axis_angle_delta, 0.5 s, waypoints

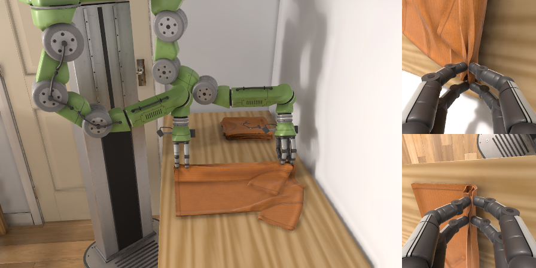R 249 103 859, 25 -19 -95, -76 56 -31, 1, tips 18 -4 146, 18 13 147, -18 8 146, -18 -8 146. L 485 434 853, 36 -27 -89, -72 53 -45, 0, tips 18 6 147, 18 -10 147, -18 -6 147, -18 8 147. Base. Camera 1112 -545 1554, -67 58 -46, 65 76 0

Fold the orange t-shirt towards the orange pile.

right position: -2.1 1.6 -3.3; rotation: 0.62 0.79 0.00 6.0; gripper: 0.0; thumb: 0.0 2.7 -1.8; index: 0.0 -4.0 -2.7; middle: 0.0 -4.0 -2.8; ring: 0.0 3.9 -2.8
left position: -1.8 1.3 -2.8; rotation: 0.70 0.71 0.01 1.1; thumb: 0.0 -3.0 -1.9; index: 0.0 4.1 -3.0; middle: 0.0 4.1 -3.1; ring: 0.0 -4.0 -2.9
base: 0.0 0.0 0.0
